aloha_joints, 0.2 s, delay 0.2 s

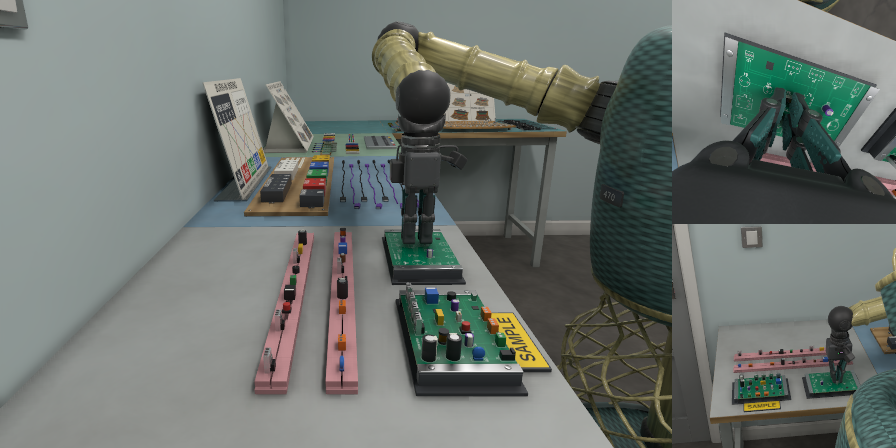R joints 111 32 75 124 103 77 -87, 549 5 46, 0 0 -100, 7 100 0, 9. Torso joints 451. Camera 730 772 327, -5 -95 -32, -100 5 -1
[1.934, 0.552, 1.315, 2.168, 1.799, 1.352, -1.523, 0.08, 0.451]

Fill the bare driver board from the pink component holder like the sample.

[1.931, 0.552, 1.310, 2.169, 1.793, 1.347, -1.523, 0.00, 0.450]
